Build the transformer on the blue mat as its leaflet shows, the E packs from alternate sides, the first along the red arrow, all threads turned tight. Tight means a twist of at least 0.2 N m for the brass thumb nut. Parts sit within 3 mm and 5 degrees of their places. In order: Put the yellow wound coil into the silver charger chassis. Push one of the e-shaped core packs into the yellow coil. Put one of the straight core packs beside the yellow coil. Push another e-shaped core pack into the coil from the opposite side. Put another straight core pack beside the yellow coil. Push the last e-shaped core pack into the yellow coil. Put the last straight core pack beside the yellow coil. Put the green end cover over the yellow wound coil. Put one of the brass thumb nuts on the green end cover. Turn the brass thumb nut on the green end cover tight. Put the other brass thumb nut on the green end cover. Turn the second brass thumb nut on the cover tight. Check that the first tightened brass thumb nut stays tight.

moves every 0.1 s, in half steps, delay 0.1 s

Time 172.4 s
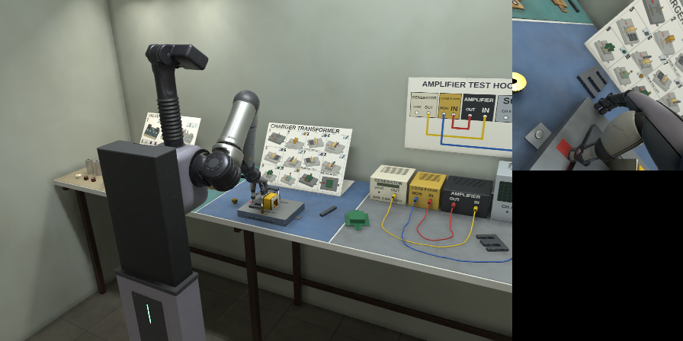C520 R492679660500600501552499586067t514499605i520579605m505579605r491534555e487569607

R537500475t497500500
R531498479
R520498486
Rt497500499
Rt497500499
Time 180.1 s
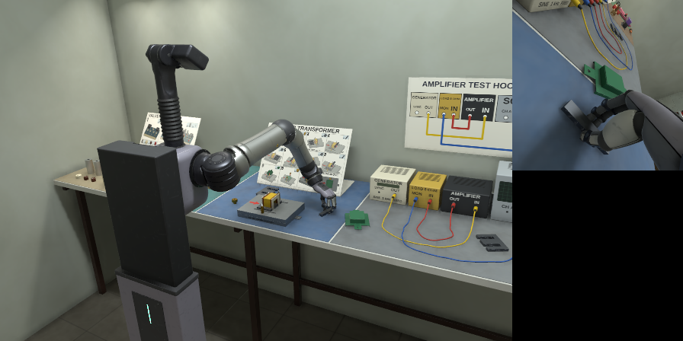C520 R560686635500600500571500429013t513525606i520551606m506550606r491534556e516594601

Rt502521492i498489496m499491495
Rt502522491i498489496r500500497
Rt502522491i498489496m499490495
Rt502522492r500500498
Rr500500498
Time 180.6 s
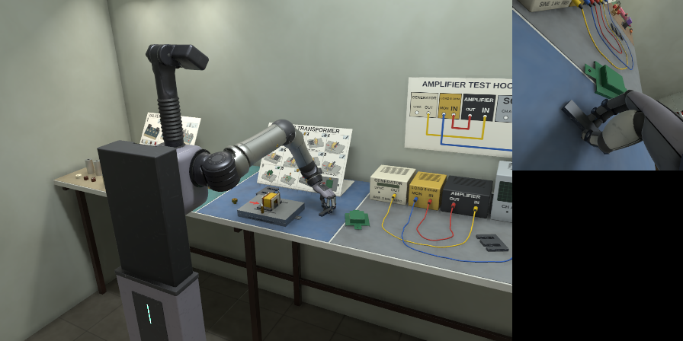C520 R560686636500600500571501429011t512526604i520549605m505550605r492534553e516594601

Rt503522492r500500498
hold
Rr500500498
R498494499
R498488499
R489472500500498500500r500501498
R475454499500496500500
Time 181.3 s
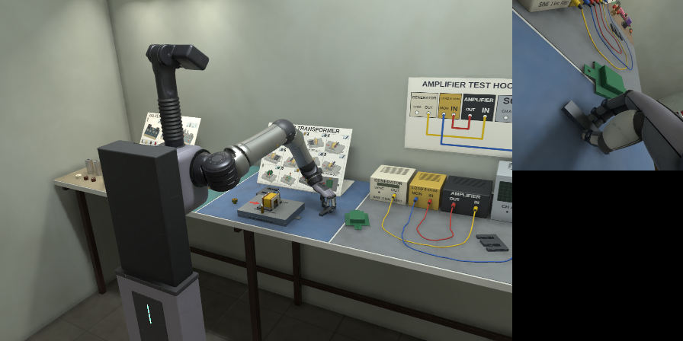C520 R560686636500600500571500429011t512526605i520549606m504550605r492534549e516594601

R443446498500492500500e479434494
R414448496500488500500
R391454496500482500500r500501499
R381458494500480500500
R376460495500480500500
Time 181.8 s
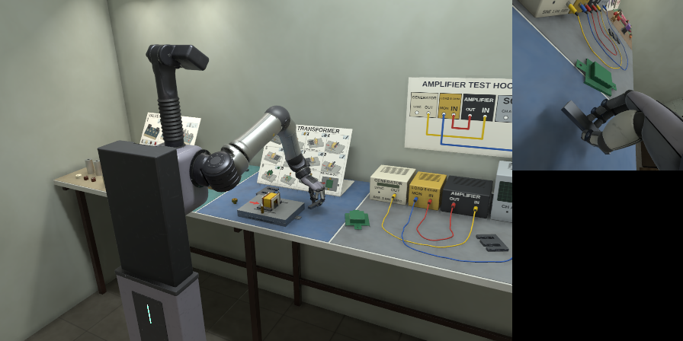C520 R547677635500600500576500435011t512526605i520549606m504550605r491535547e512582599

R377464493500480500500
R379472494500480500500
R387488494498482499500e446462512
R410508496500486500500
R435524497
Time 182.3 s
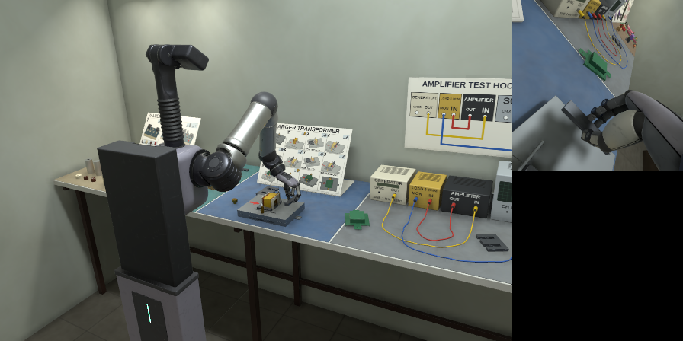C520 R523672634500600501584500446011t512526605i520549606m504550605r491536547e502570599

R463524497500496500500
hold
hold
hold
hold
R500506500
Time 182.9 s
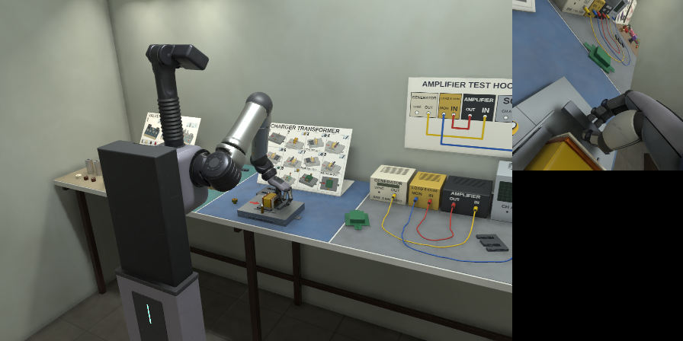C520 R517675634500600500586500448011t512526605i520549606m504550605r491536547e498570603

R500512500500502500500
R500518500
R498520499500504500500t502517495i498491497m500493497r500501500
R499514497t501506499i499497499m500497499r500501500
Rt500499500i500501500m500501500r500499500
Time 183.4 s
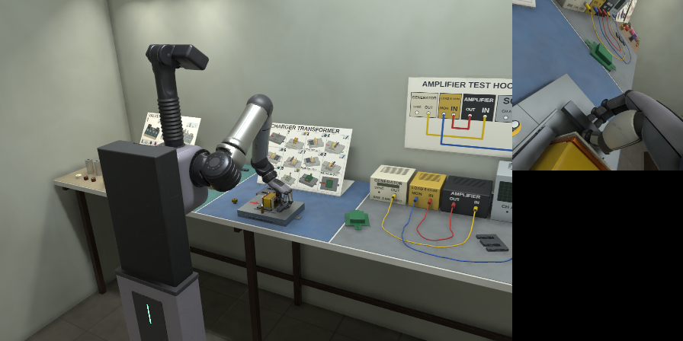C520 R517678634500600500585500447011t512526605i520549606m505550605r491536547e498572604

Rt500498500i500502500m500502500r500499500
Rt500497500i500504500m500504500
Rt500497500i500504500m500504500
Rt500496500i500507500m500506500r500499504
Rt501498500i500505500r500498505
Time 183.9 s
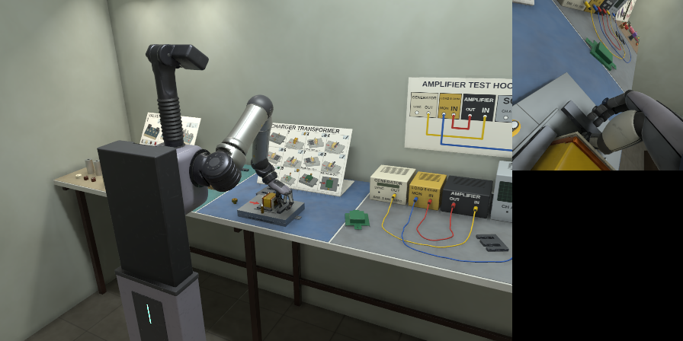C520 R517679634500600500585500447019t512522605i520554606m505554606r491535547e498573604

Rr500498505
Rm501501500r500500505
hold
hold
R497480501500498500500r500500501
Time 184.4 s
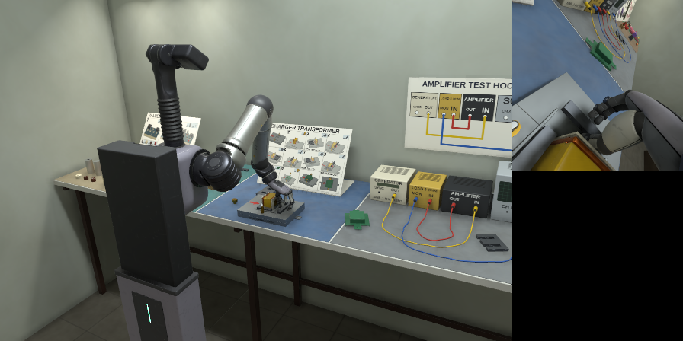C520 R517679634500600500585500447025t513520605i520558606m505558606r492534554e498573604

R503464499500496500500r500500501
R528462483
R553478466
R559508462
R545530472
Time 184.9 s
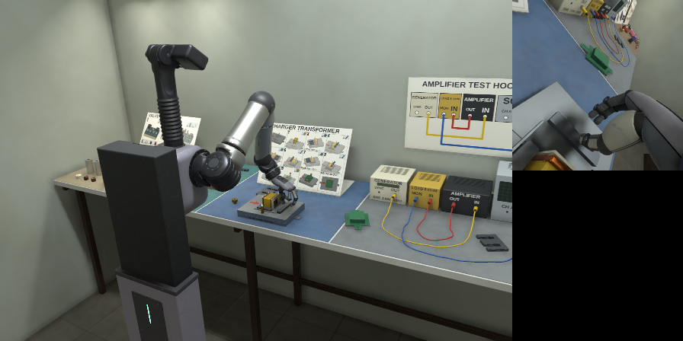C520 R522674631500600501586500448025t513520605i520558606m506558606r492534555e500569600

R517532489
R492522504
R478508513
R470502517
R468500518e479502516
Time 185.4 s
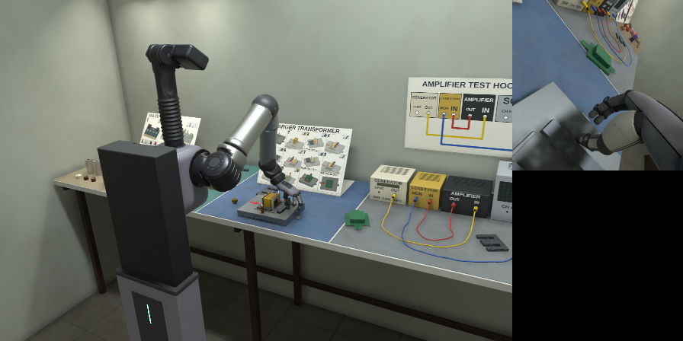C520 R525679629500600500586500448025t513520605i520558606m506558606r492534556e502572601

R468500518
R468500518
R468500518t500499500
R476500513
Rt499499499
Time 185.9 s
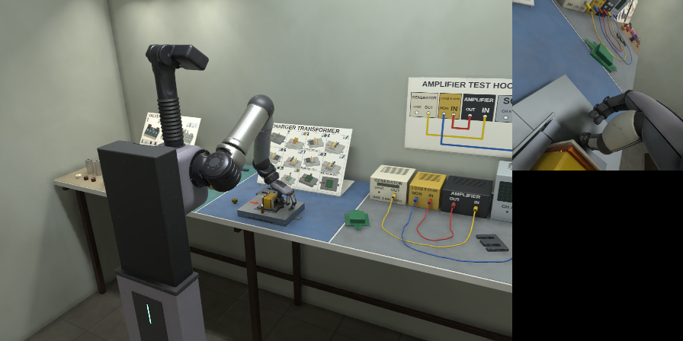C520 R518679633500600500586500448023t513522605i520558606m506558606r492534556e499573604

Ri500499499
hold
Rt499497500
hold
R503488497
R512468492t500496501i500501501m499500500
R517436489500498500500
